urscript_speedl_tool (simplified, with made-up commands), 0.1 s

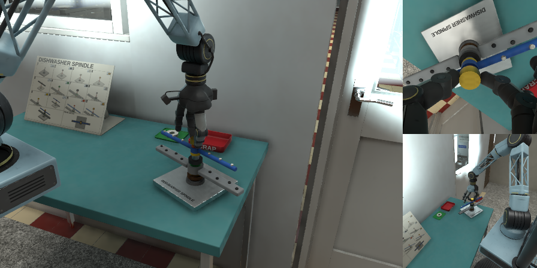R -13 490 949, 0 100 0, -31 0 95, 26, tips 0 -26 175, 30 95 176, 0 23 177, -30 96 176. Camera 669, 0 45 89, 100 -1 0

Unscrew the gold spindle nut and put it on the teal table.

speedl(in_tool([0.000, 0.001, 0.000, 0.00, -0.02, -1.83]), a=5)
rq_move(236)
set_thumb([0.000, 0.000, 0.000])
set_index([0.000, 0.000, 0.000])
set_middle([0.000, 0.000, 0.000])
set_ring([0.000, 0.000, 0.000])
